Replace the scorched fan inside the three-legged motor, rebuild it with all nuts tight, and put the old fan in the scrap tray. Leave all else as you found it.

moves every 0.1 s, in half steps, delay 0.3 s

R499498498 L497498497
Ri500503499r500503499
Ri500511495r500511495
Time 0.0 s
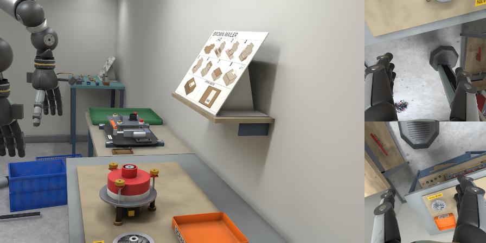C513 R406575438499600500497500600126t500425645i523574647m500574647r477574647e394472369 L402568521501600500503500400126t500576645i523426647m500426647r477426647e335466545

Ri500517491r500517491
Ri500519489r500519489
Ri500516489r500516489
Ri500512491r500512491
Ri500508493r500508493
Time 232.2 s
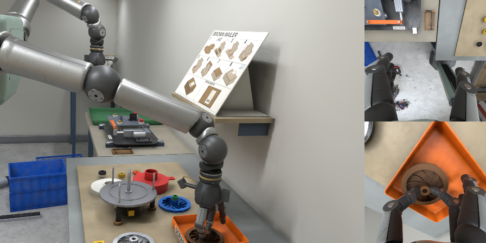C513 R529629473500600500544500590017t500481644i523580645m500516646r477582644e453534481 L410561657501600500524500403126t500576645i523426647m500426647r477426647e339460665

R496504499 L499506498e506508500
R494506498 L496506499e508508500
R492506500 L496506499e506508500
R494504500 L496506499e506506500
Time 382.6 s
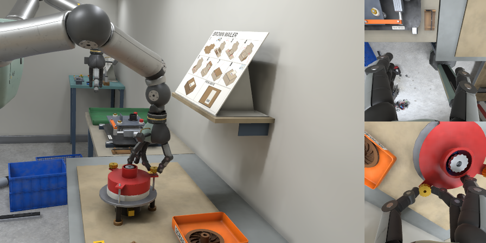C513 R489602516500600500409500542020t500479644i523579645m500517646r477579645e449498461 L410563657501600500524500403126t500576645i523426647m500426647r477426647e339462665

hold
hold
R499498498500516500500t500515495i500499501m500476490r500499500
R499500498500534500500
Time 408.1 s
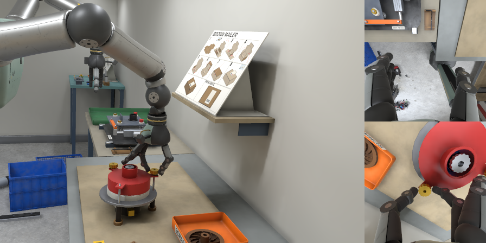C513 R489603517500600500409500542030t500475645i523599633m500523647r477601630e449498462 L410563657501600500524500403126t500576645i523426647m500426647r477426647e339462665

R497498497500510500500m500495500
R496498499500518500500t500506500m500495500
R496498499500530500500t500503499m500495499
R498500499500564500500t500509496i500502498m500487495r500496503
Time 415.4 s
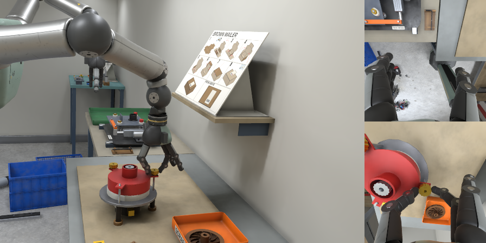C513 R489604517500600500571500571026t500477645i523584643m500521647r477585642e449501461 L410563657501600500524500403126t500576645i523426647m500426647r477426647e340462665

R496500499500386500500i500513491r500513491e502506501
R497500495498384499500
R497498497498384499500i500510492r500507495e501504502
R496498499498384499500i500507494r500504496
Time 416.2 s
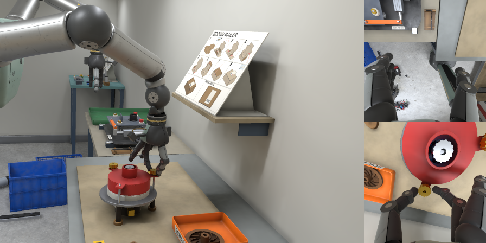C513 R489604517500600500419500559029t500476645i523600632m500523647r477599633e449498462 L410563657501600500524500403126t500576645i523426647m500426647r477426647e339462665

R499500498500500500500r500502498
hold
Rt500502500m500498500
R498498499500504500500t500505500m500495500
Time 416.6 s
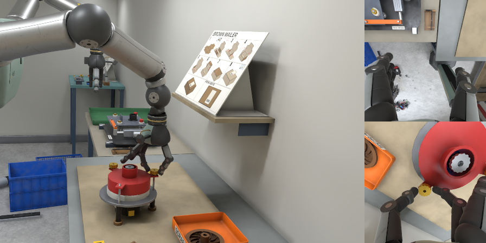C513 R489604517500600500409500542029t500476645i523602629m500523647r477602630e449498462 L410563657501600500524500403126t500576645i523426647m500426647r477426647e340462665

R498498499500510500500t500505500
R498498499500518500500t500501500m500495500
R496498499500530500500t500503499m500497499
R496498499501564498500t500509497i500498502m500488496r500496503
R498498499502598499500t500515494i500495504m500480491r500494505
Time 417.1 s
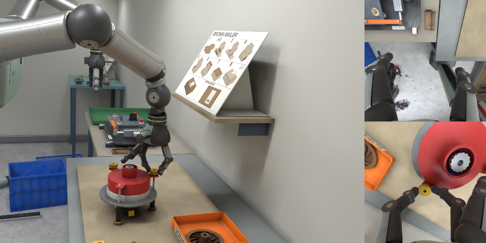C513 R489604517500600500412500547023t500478645i523602630m500519647r477602629e449498462 L410563657501600500524500403126t500576645i523426647m500426647r477426647e340462665

R499498498502614501500t500517493i500492506m500478490r500494505
R499498498502616501500t500518493i500493505m500478490r500494505
R499498498500616500500i500494505r500494505e504520501
R498496499500616500500t500517494i500493504r500493505e502500507
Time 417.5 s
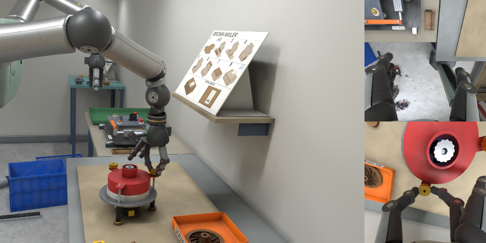C513 R489604517500600500449500586020t500479645i523599633m500517646r477598633e450503460 L410563657501600500524500403126t500576645i523426647m500426647r477426647e339462665

R498498499501618498500t500516494i500493504m500477490r500493504e502500507
R498498499502616499500i500494504r500493504e500500500
R499498498502616499500i500493504r500493504e501498504
R499498498502618501500i500493504r500493504
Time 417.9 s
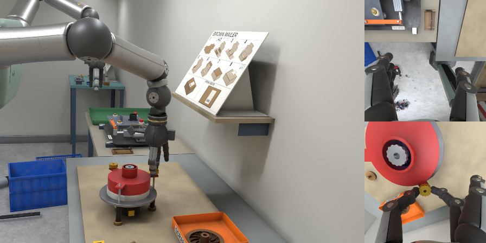C513 R489604517500600500534500594020t500480645i523590639m500517646r477591638e450505460 L410563657501600500524500403126t500576645i523426647m500426647r477426647e339462665

R499498498500618500500
R499498498500610500500e501504502
R499498498501568498500i500497501r500497501
hold
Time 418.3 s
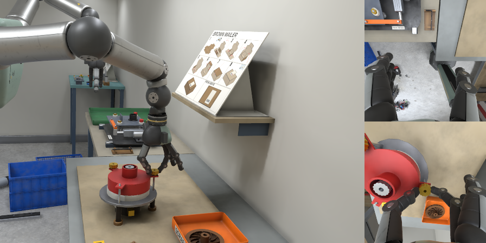C513 R489604517500600500594500534020t500480645i523582643m500517646r477582643e450507459 L410563657501600500524500403126t500576645i523426647m500426647r477426647e339462665

hold
hold
R499498498500496500500t500512496i500499500m500483493r500499500
R499498498500490500500t500504499i500499500m500494498r500499500
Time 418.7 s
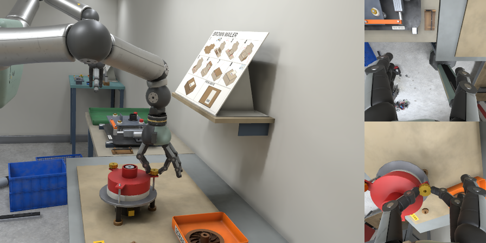C513 R489604517501600500600499493020t500480645i523579645m500517646r477579645e450507459 L410563657501600500524500403126t500576645i523426647m500426647r477426647e339462665

R499498498500480500500t500499500i500501500m500501500r500501500
R498498499500464500500i500501500r500501500e500490506
R498498499500432500500
R498498499500400500500t500499500m500501500e499478510
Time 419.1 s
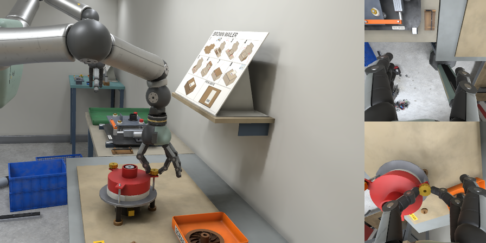C513 R489604517500600500600500498021t500479645i523577645m500518646r477578645e450506459 L410563657501600500524500403126t500576645i523426647m500426647r477426647e340462665

R496498499499386502500t500498500m500502500
R496498499498384501500
R498498499500386500500e498476514
R498498499500388500500i500508496m500501500r500508496e499484510
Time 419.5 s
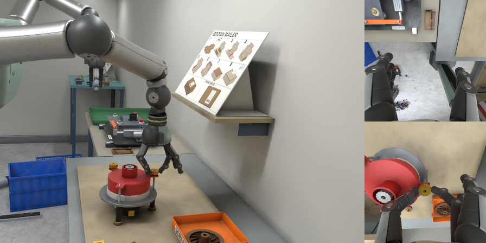C513 R489604517500600500578500563026t500477645i523579645m500520646r477579645e450502460 L410563657501600500524500403126t500576645i523426647m500426647r477426647e340462665

R497498497498386499500i500514492m500501500r500514492
R497500497498386499500i500516491m500501500r500516491e501504502
R496498499500384500500i500513491m500501500r500513491
R497500497499384502500i500510492r500510492e501504502
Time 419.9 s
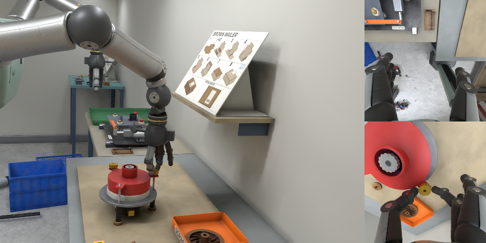C513 R489603517500600500514500599028t500476645i523583643m500522646r477583643e449498462 L410563657501600500524500403126t500576645i523426647m500426647r477426647e340462665

R499498498498386499500i500507494r500507494
R499498498498394499500i500505496r500505496e501502502
R498498499500434500500
R497500497i500501499
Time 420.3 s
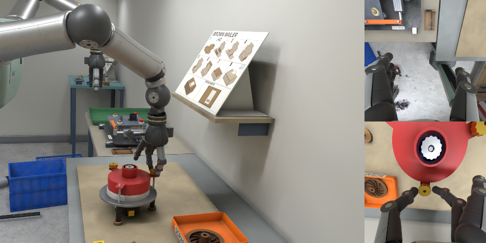C513 R489604517500600500433500574029t500476645i523599632m500523646r477599632e449498462 L410563657501600500524500403126t500576645i523426647m500426647r477426647e339462665

R499498498500496500500
hold
hold
R498498499500506500500t500502500m500499500
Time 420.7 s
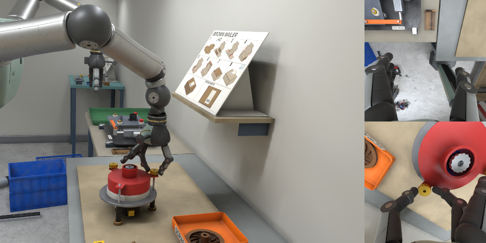C513 R489604517500600500409500542029t500476645i523602630m500523646r477603629e449498462 L410563657501600500524500403126t500576645i523426647m500426647r477426647e340462665

R496498499500510500500t500505500m500495500
R496500499500516500500t500505500
R498500499500530500500t500501500m500495500
R498498499500564500500t500502499m500499499
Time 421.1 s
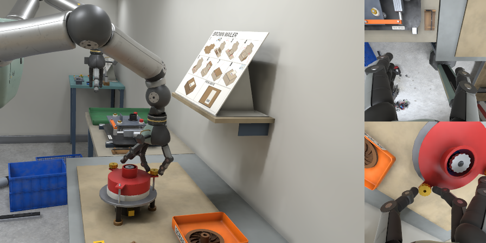C513 R489603517500600500411500545026t500477645i523602629m500521647r477603629e449498462 L410563657501600500524500403126t500576645i523426647m500426647r477426647e340462665

R496500499502598499500t500511496i500497502m500486494r500498501
R499500498502614499500t500521491i500494505m500473487r500495504e502522492
R499498498502618501500t500527488i500494505m500466482r500494505
R498498499500614500500i500494505r500494505
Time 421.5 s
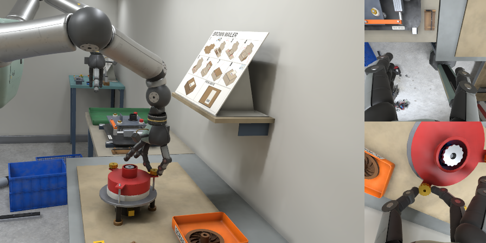C513 R489603517500600500432500573023t500477645i523602629m500519646r477602629e450502460 L410563657501600500524500403126t500576645i523426647m500426647r477426647e340462665

R498498499500616500500t500524489i500494505r500494505e503506505
R498498499502618499500i500493505r500493505
R498498499501616498500i500493504r500493504e500500500
R499498498502614501500i500493504r500494504e501498504
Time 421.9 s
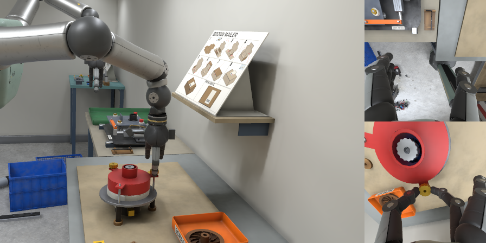C513 R489604517500600500513500599019t500480644i523595635m500517645r477596635e450505460 L410563657501600500524500403126t500576645i523426647m500426647r477426647e339462665

R499498498502616501500i500493504r500493504
R499498498500616500500i500493504r500493504e503514503
R499498498501608498500i500493504r500495503e501498504
R498498499501566498500i500494503r500496502
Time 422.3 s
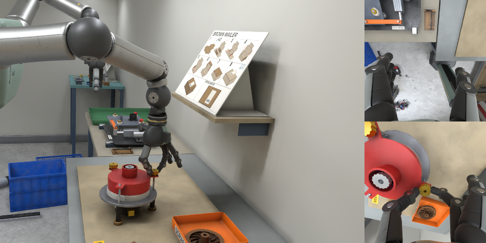C513 R489604517500600500590500543019t500480644i523586641m500517645r477587641e450506459 L410563657501600500524500403126t500576645i523426647m500426647r477426647e339462665

R498498499500524500500
hold
hold
R499498498500496500500t500518493m500474488r500499500
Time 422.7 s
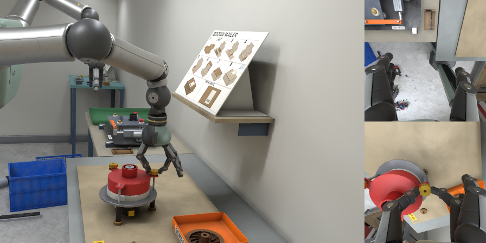C513 R489604517500600500600500493019t500480644i523579645m500517645r477581644e450506459 L410563657501600500524500403126t500576645i523426647m500426647r477426647e339462665

R499498498500490500500t500506498m500490497
R498498499500478500500t500499500m500500501r500501500
R496498499500462500500m500501500
R496498499500432500500e500484508
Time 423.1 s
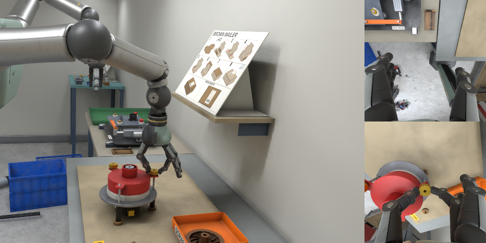C513 R489604517500600500600500496020t500480645i523578645m500517646r477579645e450506459 L410563657501600500524500403126t500576645i523426647m500426647r477426647e339462665

R498500499500402500500t500499500m500500499
R498498499500388500500t500498500m500500499e499476512
R496498499500384500500
R498498499498384499500
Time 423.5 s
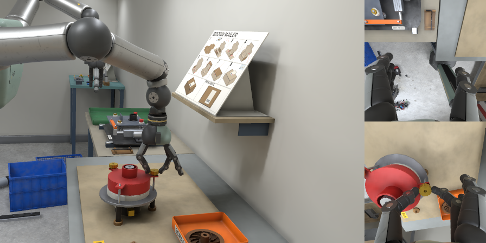C513 R489604517500600500594500534024t500478645i523578645m500520646r477581644e450503460 L410563657501600500524500403126t500576645i523426647m500426647r477426647e339462665

R499498498498386499500
R497498497500384500500i500506497m500501500r500505497
R496498499499384502500e501502502
R497498497498386499500i500510494r500509495
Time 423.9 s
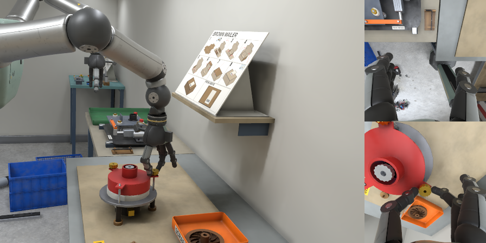C513 R489604517501600500535500594026t500476645i523578645m500520645r477581644e449499462 L410563657501600500524500403126t500576645i523426647m500426647r477426647e339462665

R497500497498384499500i500511493m500501501r500510494e502506501
R498498499498386499500i500511494m500501501r500509494
R499500498499392502500i500509494m500501501r500508494e502502507
R498498499500432500500i500506496r500504497
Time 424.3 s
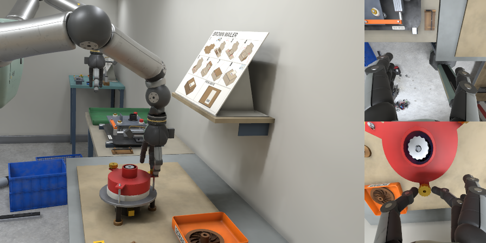C513 R489604517501600500451500587027t500476645i523586641m500521646r477589640e449499462 L410563657501600500524500403126t500576645i523426647m500426647r477426647e340462665

R497498497500476500500i500504497r500504497
R499498498i500503497r500503497
Rr500503497
Rt500501500i500505496m500498500r500505495
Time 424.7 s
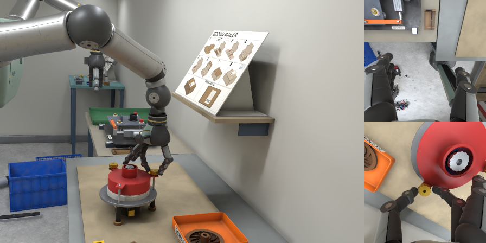C513 R489604517500600500409500542028t500476645i523597634m500522647r477597634e449498462 L410563657501600500524500403126t500576645i523426647m500426647r477426647e339462665

R498498499500504500500t500505500m500495500r500506495
R499498498500508500500m500495500
R499498498500516500500t500499500m500495500
R496500499501528498500t500505498i500499501m500492497r500502498
